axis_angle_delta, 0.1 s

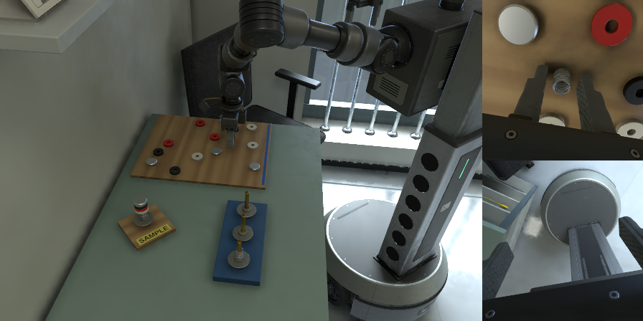R 312 55 1075, 0 0 -100, 0 -100 0, 110. L 279 586 807, 0 0 -100, 77 -63 0, 31. Base. Camera -642 1152 1616, 64 -42 -64, -53 -85 2

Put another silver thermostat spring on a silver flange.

right position: 0.0 0.0 0.0
left position: 0.0 0.0 0.0; rotation: -0.05 0.01 1.00 0.5; gripper: 1.2
base: 0.0 0.0 0.0
